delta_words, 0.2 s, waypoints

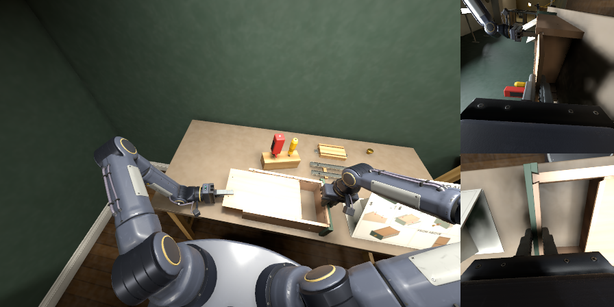R 403 685 282, 0 100 0, -98 0 19, 18. L 2 702 339, 100 0 3, 0 100 0, 6. Base. Camera 1582, 0 78 63, 100 0 0

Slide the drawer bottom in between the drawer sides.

R down 1 tipaway 0 close 18 L left 21 away 5 tipright 1 close 6 B500500500
